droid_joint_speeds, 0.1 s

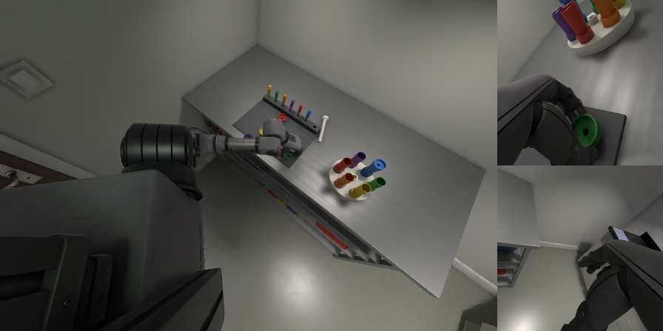R joints -9 120 130 72 -39 61, 486 -386 1226, 0 0 -100, 100 0 0, 96, tips 15 -12 123, 26 105 124, 5 106 125, -16 106 122, -40 102 103. L joints -15 35 114 26 -59 13, 420 406 887, 0 0 -100, -100 5 0, 44, tips 15 -16 124, 23 -76 125, 5 -73 126, -11 -40 66, -27 -38 60. Torso joints 767. Base. Head 81 66. Camera 169 59 1617, 6 40 -91, 99 -15 0

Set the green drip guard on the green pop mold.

[0.00, 0.00, 0.00, 0.00, 0.00, 0.00, 0.00, 0.000, 0.000, 0.000, 0.000, 0.000, 0.000, 0.000, 0.000, 0.000, 0.000, 0.000, 0.000, 0.000, 0.000, 0.000, 0.00, 0.00, 0.00, 0.00, 0.00, 0.00, 0.72, 0.002, -0.053, -0.010, 0.000, 0.024, -0.001, 0.000, 0.032, -0.018, 0.000, 0.000, -0.010, 0.001, 0.004, -0.027, 0.000, 0.000, 0.000, 0.00, 0.00, 0.00]
